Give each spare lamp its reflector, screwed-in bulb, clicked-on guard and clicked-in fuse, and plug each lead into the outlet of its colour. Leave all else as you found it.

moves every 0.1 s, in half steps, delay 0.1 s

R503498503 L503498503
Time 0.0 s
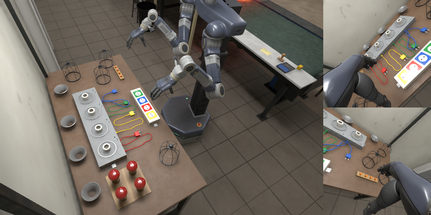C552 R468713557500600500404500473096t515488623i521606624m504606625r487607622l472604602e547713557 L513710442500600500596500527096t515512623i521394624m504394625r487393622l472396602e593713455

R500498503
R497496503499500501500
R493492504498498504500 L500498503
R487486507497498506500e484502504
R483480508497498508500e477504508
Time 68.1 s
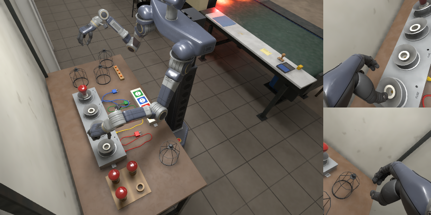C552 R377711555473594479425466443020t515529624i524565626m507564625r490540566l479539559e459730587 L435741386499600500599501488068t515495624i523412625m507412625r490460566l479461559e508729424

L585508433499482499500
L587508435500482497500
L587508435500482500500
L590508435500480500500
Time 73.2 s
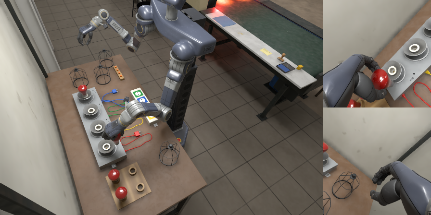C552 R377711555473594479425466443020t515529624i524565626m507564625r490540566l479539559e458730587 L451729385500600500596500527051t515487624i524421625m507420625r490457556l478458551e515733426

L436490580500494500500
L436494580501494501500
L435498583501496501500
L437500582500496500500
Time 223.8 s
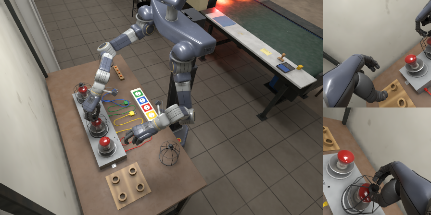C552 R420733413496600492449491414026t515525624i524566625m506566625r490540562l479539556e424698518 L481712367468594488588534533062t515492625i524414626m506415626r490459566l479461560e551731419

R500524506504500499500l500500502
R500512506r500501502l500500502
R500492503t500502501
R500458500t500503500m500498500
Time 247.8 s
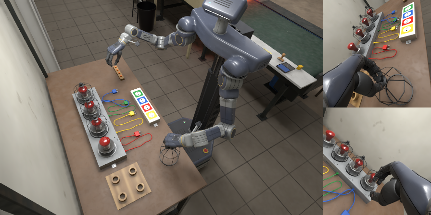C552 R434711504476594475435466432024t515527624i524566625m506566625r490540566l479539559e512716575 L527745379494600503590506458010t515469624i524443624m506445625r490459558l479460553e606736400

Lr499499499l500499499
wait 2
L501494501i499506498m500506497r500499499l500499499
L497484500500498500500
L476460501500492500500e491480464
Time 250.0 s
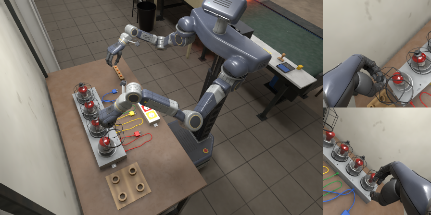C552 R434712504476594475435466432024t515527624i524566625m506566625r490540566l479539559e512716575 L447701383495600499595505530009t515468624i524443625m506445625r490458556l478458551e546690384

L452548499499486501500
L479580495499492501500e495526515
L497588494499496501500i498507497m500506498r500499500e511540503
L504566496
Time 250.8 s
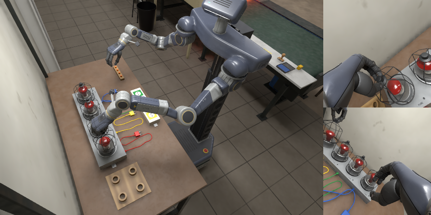C552 R434712504476594475435466432024t515527624i524566625m506566625r490540566l479539559e513716575 L437720383494600498592506539009t515469624i523443624m506445625r490457556l478458551e540692392

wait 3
L503496497
L504496496
hold
hold
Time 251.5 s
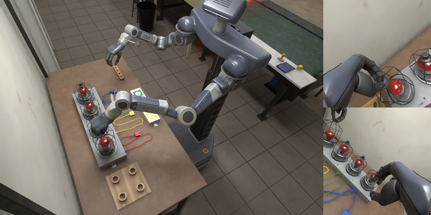C552 R434712504476594475435466432024t515527624i524566625m506566625r490540566l479539559e513716575 L437719383494600497592506539009t515469624i523443624m506445625r490457556l478458551e540692392

hold
L503504500494500500500
L503514500492500500500
L503534500494500500500
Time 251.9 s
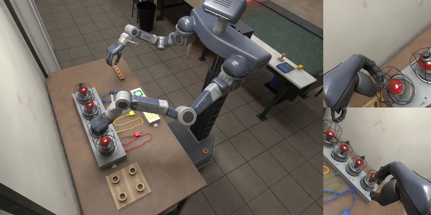C552 R434712504476594475435466432024t515527624i524566625m506566625r490540566l479539559e513716575 L437720383495600495592507539009t515469624i523443624m506445625r490457556l478458551e540692392

L501552499
L504552499
L504540499
L504530499
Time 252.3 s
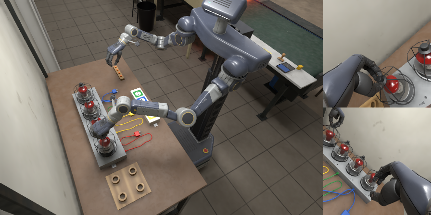C552 R434712504476594475435466432024t515527624i524566625m506566625r490540566l479539559e513716575 L437729383495600493592507539009t515469624i523443624m506445625r490457556l478458551e541697393

L504526502
L503526500
L504536499
L504542499t502484495i499505499m500507497
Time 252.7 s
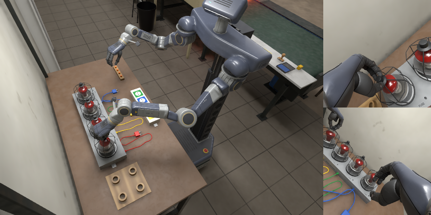C552 R435711505476594475435465432024t515527624i524566625m506566625r490540566l479539559e513716575 L437733383493599493592509539009t515469624i523443624m506446625r490457556l478458551e542699394

L504548499
hold
L506546500
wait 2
Rt500499500i500502501
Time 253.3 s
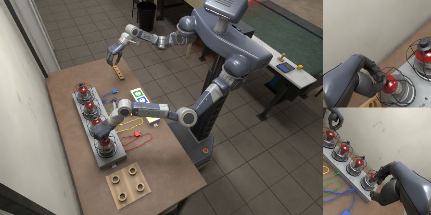C552 R435711505476594475435465432024t515527624i524566625m506566625r490540566l479539559e512716575 L437734382492599492592510539010t514470624i523444625m506446624r490457556l478458551e542699394

Rt500491502i499512503m499493496
Rt500477502i497525502m499481478
Rt500467499i493532498m500479462
Rt500471497i493526496m499487462
Rm501496477
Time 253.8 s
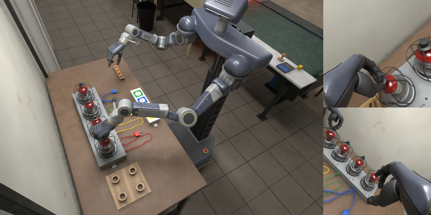C552 R435711505476594475435465432049t515505626i521591628m505547602r490540566l479539559e512716575 L437734382492599492592510539010t514470624i523444625m506446624r490457556l478458551e542699394

Rm501499490
Rm501500494
hold
hold
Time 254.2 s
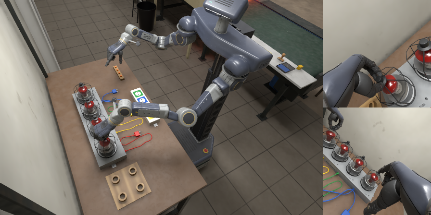C552 R435711505476594475435465432070t515488623i516604624m506543577r490540566l479539559e512716575 L437734382492599492592510539010t514470624i523444625m506446624r490457556l478458551e542699394

Rm500500499
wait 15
L497504497500500500500
hold
hold
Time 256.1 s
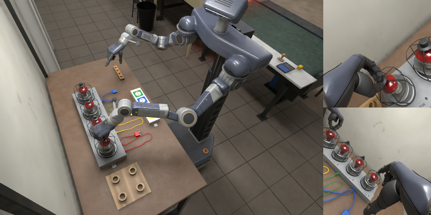C552 R435711505476594475435465432070t515488623i516604624m506543575r490540566l479539559e512716575 L437734382493599492592510539010t515469624i523443625m507446624r490457556l478458551e542699394

Li500503499m499504498
hold
L501498499
hold
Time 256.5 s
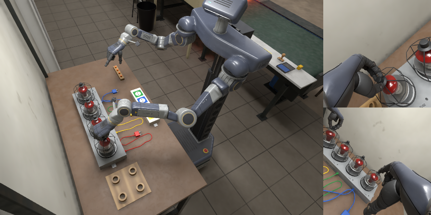C552 R434711504476594475435466432070t515488623i516604624m506543575r490540566l479539559e512716575 L436733382493599492592510539010t514471624i524445624m506447624r490457556l478458551e542699394

hold
L501500499
R503500500t500508501i499496501 Lt501487496i499503499m500504498
R501508507501504499500t500516501i499488501 L500500497500500500500t500496499i500501499m500501499
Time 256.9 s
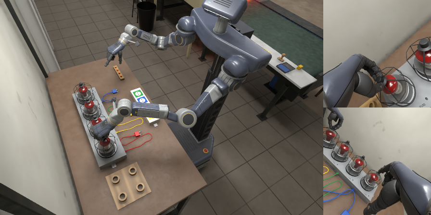C552 R434711504476594475435466432070t515489623i516604624m506543575r490540566l479539559e512716575 L437733382493599492592510539010t515470624i524444625m506447624r490457556l478458551e542699394

R500516514503510497500t500515501i499488501 L501502499t500501500i500499500m500499500
R501522521503514497500t500512500i500491499 L504516499501500499500t500502500i500498500m500498500
R502528526504516496500t500512500i500492499 L506526500502498496500t500503500i500496500m500497500
R501534530506520495500t500513500i500490500 L507514502t500504500i500495500m500495501
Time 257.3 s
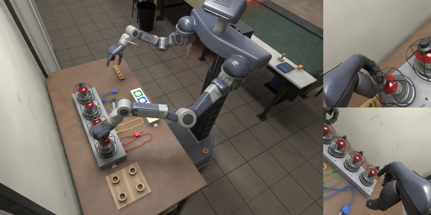C552 R434715508476595479429468437044t515507624i515589625m506543575r490540566l479539559e515718575 L436734382493599493592509538013t514472624i524443624m506446624r490457556l478458551e542699394

R498540535504524493500t500512500i500488500 L506496500t501506501i500493501m500487502r500502503l501502502
R496544537504526493500t500510500i500488500 L506462497501500499500i500494501m500486502r500503504l500501503
R499542540504526493500t500509500i500488500 L514428495t501504501r500502506l501502505
R503540541504526493500t500501500i500495500e521514496 L550432483500504506500t500498500i500498500m500498500l500501503
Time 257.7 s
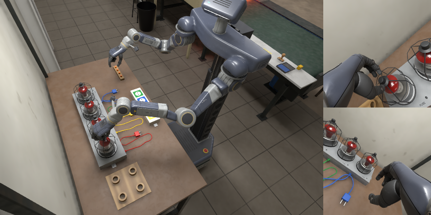C552 R433725517478597486417474450023t515521625i515574625m506543575r490540566l479539559e520722574 L437729382495600493592507539028t515477625i524435625m506432625r490459559l478459553e541698394

R503540541504526493500t501503499i501494499m500500499r500500499l500501500 L587456470497506508500t500496500m500502500l501502503
R502540540504524493500t500502500i500496500m500501500r499500500 L604476462498506510500r500500502l501501503e585548447
R499540540504524493500t500503499i500496499 L606484461500508508500r500500502
R497542541503526492500t501508498i501491498m500500498r500500498l500500498 L606490461500508508500r500500502
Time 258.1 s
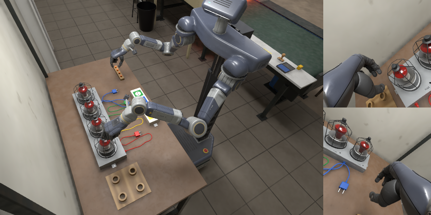C552 R433734526482598493408480467016t515525624i515568625m506544574r490540565l479539559e526726572 L455719376488599492592514535025t515474625i524434625m506433625r490460564l479461558e554704384

R497544541503526492500t500501500i500499500m499500500r500500501l500499500 L604488462500508508500r500500502l500500501
R497544541503526492500t500504499i500496499m500500499r500500499l501500500 L604488462498508507500
R499542542503526492500t499498501i499504501m500500501r500500501l500500501 L604488462498508507500
R499542542503526492500t500502500i500498500 L606488461500508508500e586536501
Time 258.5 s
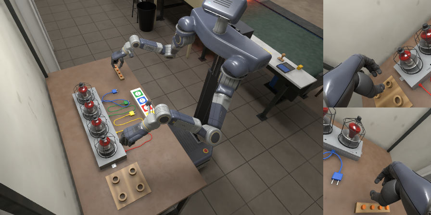C552 R432743534487599497402486483010t515528623i516564624m506544573r490540565l479539559e529729569 L474717368482598491593520530025t515473625i524434625m506433625r490460566l479461559e574715380

R499542542500526492500t500498501i500503501m500500501r500500501 L606488461500508508500e585532508
R497542541500526492500i500502501 L604488462500508508500e577530515
R497544544500524492500 L604488462500508508500e572528520
R497544544500524492500 L603488463500506508500e563524523
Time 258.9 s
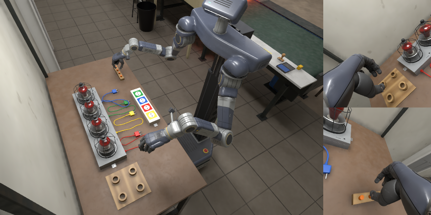C552 R432754545494600500400494505012t515528624i515566625m506544574r490540566l478539559e531731566 L499714359473596492593528524025t515473625i524434625m506433625r490460566l479461559e592722382

R497544541500524492500 L594488466500506508500e555518523
R498552530500520494500 L574490474501506507500
R499558520500512497500e507508490 L550494483501504504500
R501550510 L524498491
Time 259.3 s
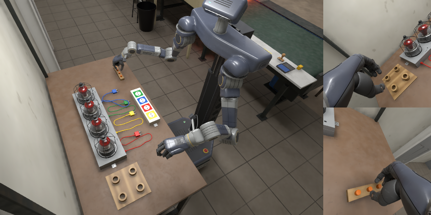C552 R431765553500600500402500521012t515528624i515567626m506544574r490540566l478539559e531733564 L517711352467594493592534520025t515473625i524434625m506433625r490460566l479461559e604727387

R501536504500502500500
R501522501
R501510499
hold
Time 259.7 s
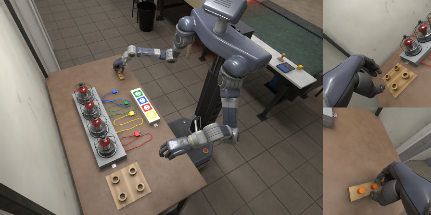C552 R431772553500600500403500522012t515528624i515567626m506544574r490540566l478539559e533734563 L519711351467594493592534520025t515473625i524434625m506433625r490460566l479461559e605727387

R503500500
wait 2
L503498500
hold
Rt500505500i500494500
R500498500
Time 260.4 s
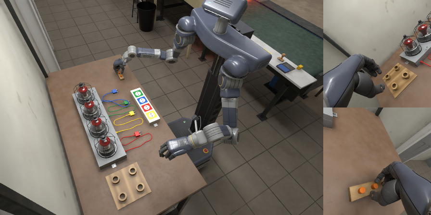C552 R431772553500600500403500522012t515528624i515566626m506544574r490540566l478539559e533734562 L519711351467594493592534520025t515473625i524434625m506433625r490460566l479461559e605727387

R499498501i500493500
Rt500504500i501493500
Ri501493500
Rt500502499i501496498
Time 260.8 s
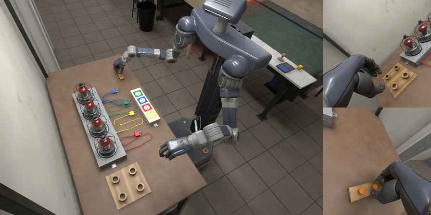C552 R431772553500600500403500522004t515532625i516559626m506544574r490540566l478539559e533734562 L519711351467594493592534520025t515473625i524434625m506433625r490460566l479461559e605727387

Rt500508497i501491496m500500498r500500498l501500499
Rt501513495i502487494m500500497r500500497l501500497
Rt501515495i502487495m500500497r500500497
Rt502514496i502487495m500500497r500500497l501500497
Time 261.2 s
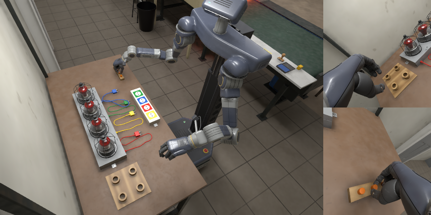C552 R431772553500600500403500522003t515533624i516557625m506544572r490540564l479539557e533734562 L519711351467594493592534520025t515473625i524434625m506433625r490460566l479461559e605727387

Rm500500497r500500497
Rm500500497r500500497l501501498
Rm500500497r500500497l500500498
hold
Rm500500497r500501497l500500498
